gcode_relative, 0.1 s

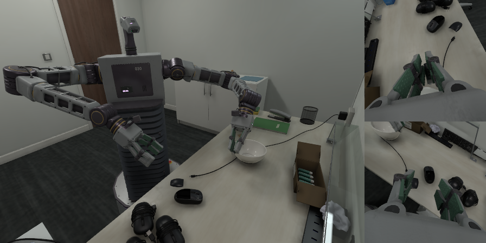R 601 113 155, 32 72 -62, 91 -41 -1, 60. L 561 444 121, 54 -45 -71, -64 -77 -1, 13. Camera 1167 181 544, -90 8 -42, 11 99 -4

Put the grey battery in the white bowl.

T2 G91 G1 X-5.3 Y9.6 Z0.1 A0.0 B0.0 C3.8 S6.7
